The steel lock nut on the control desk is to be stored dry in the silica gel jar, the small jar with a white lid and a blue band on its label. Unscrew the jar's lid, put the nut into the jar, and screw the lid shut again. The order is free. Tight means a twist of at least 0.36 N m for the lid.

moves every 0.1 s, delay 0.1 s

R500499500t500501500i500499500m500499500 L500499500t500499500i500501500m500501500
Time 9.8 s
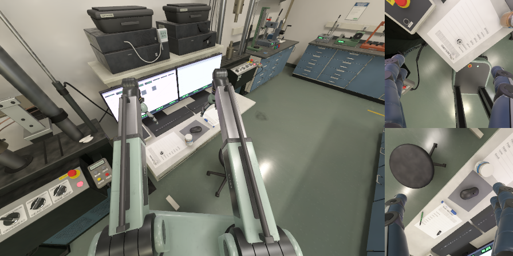C546 R532628406500600500400500505126t500425646i512574647m488574647e534574382 L426633392500600500600500495127t500575645i512426647m488426647e432579368

R499505499498504504500t500512500i500488500m500488500 L504501501500507500500t500488500i500512500m500512500
R497513498496510509500 L510505502500517500500i500512500
R496523498493516514500t500511499i500489499m500489499 L519511505500532500500t500489500i500511500m500511500
R495529497491521518500t500507499i500490499m500490499 L526516507500546500500t500492499i500511499m500511499
R494533497489523521500t500506500i500489500m500489500 L531519509500556500500t500494500i500511500m500511500
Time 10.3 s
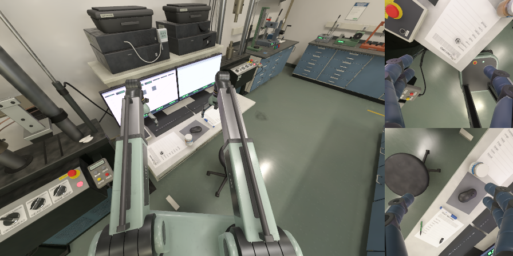C546 R529635400489599495402490518106t500438646i512560647m488560647e536579378 L429638387500600500596500471107t500563646i512439647m488439647e433582364

R494534497489524522500t500506500i500488500m500488500 L534520510500561500500t500494500i500511500m500511500
R494534496489524522500t500506500i500495500m500495500 L535520510500562500500t500494500i500512500m500512500
R494534496489524522500t500507500i500495500m500495500 L535521510500563500500t500493500i500512500m500512500
R493534496489524522500t500508500i500497500m500497500 L535521510500563500500t500492500i500505500m500505500
R493534496489524521500t500500501i500496500m500496500 L535521510500564499500t500492500i500505500m500505500
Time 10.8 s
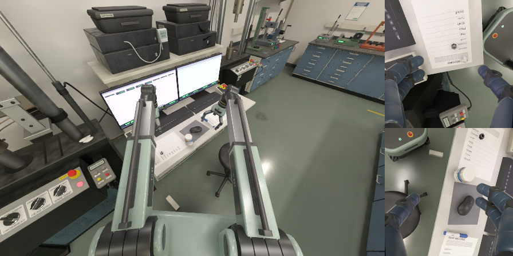C546 R527648404455589489422467553085t500447646i512549647m488549647e551595386 L445645397499600500537500407080t500553646i512456647m488456647e446588373

R493534495489524521500t500508501i500489500m500489500 L535521510500564499500t500491500i500503500m500503500
R493534495490525521500t500502500i500499500m500499500 L535521510500564499500t500499500i500501500m500501500
R493535495490525522500t500506499i500496500m500496500 L535521509500563500500t500496500i500507500m500507500
R492535495490525522500t500500499i500504500m500504500 L535521509500563500500i500501500m500501500
R492535495489524522500 L535521510501563500500t500496500
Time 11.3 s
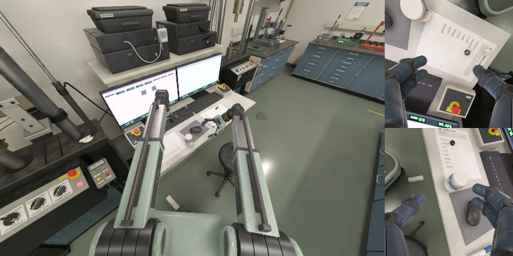C546 R523663402427569498459459582072t500454646i512543647m488543647e562617380 L460655402500600500446499416068t500545646i512461647m488461647e458596377

R492535494489524521500 L535521510500564499500t500495500i500502500m500502500
R492535494489524521500i500502500m500502500 L535521510500564499500t500498500i500499500m500499500
R492535494490524521500 L535521510500564500500
R492535494490524521500 L535521510500563500500
R492535494489524521500 L535521510500563500500
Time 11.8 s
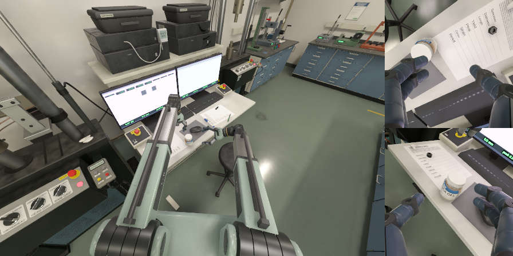C546 R519678400412544518504468595076t500453645i512546647m488546647e567642367 L475664406500600500400500495064t500541646i512461647m488461647e471604381

R490535494489524521500 L534521510500563499500
R490535494489524522500 L534520510500562499500
R490534494490523520500 L530518508500556499500
R492531494490522519500 L525515507501546500500
R494523495493517514500 L517510505501532500500
